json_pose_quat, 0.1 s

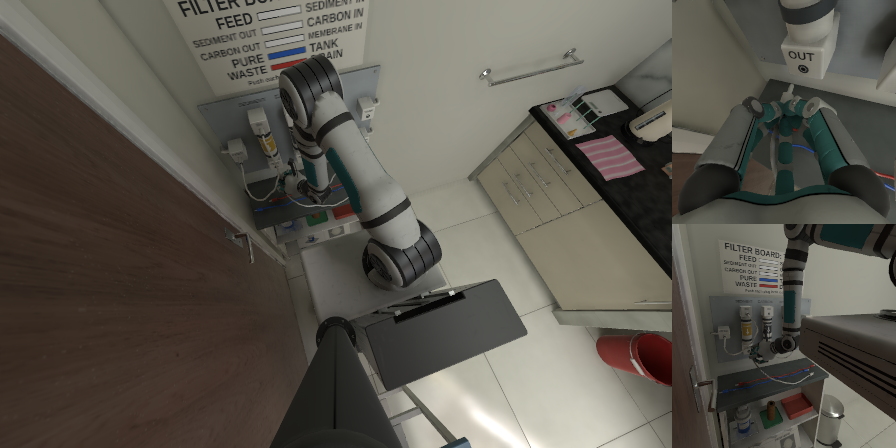R 569 224 179, 71 50 -50, -22 -52 -83, 6, tips 0 -10 146, 10 -4 146, 7 8 146, -5 11 146, -12 -5 146. Base. Camera -4 170 1013, 34 -12 -93, -31 -95 0
{"arm": {"position": [0.569, 0.224, 0.179], "rotation": [0.405, -0.819, 0.279, -0.296], "gripper": 0.006, "thumb": [0.000, -0.010, 0.146], "index": [0.010, -0.004, 0.146], "middle": [0.007, 0.008, 0.146], "ring": [-0.005, 0.011, 0.146], "little": [-0.012, -0.005, 0.146]}, "base": [0.000, 0.000, 0.000]}

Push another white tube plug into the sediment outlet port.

{"arm": {"position": [0.572, 0.224, 0.180], "rotation": [0.404, -0.819, 0.282, -0.294], "gripper": 0.000, "thumb": [0.000, -0.007, 0.144], "index": [0.004, -0.002, 0.142], "middle": [0.002, 0.004, 0.142], "ring": [-0.003, 0.004, 0.142], "little": [-0.005, -0.001, 0.142]}}
